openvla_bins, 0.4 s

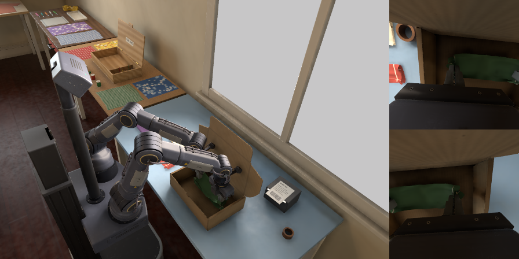R 118 306 1237, 5 73 68, 58 53 -62, 2. L 22 220 1338, 5 73 68, 58 53 -61, 2. Base. Camera 1070, 3 -78 -63

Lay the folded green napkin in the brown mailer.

136 135 140 128 128 128 7 135 134 140 128 128 128 7 128 128 128
